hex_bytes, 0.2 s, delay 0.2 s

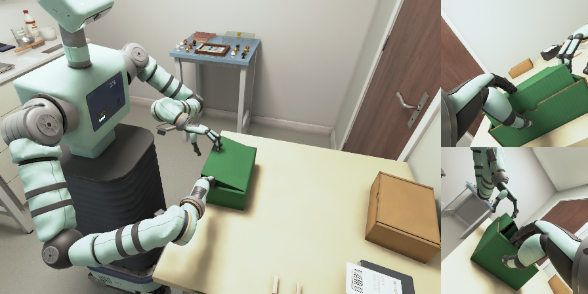R -35 597 515, 23 81 55, 31 -59 74, 29, tips 12 19 105, 18 60 105, 3 60 105. L -36 567 672, 36 87 -33, -90 42 12, 61, tips 12 -3 104, 18 -73 105, 4 -79 105. Base. Camera 677, 1 63 77, 100 -1 0

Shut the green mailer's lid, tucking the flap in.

7F27B874D800800800A338008008008008008007F98327F97E185686779A8037FD41C800800800800800800800800800800800800
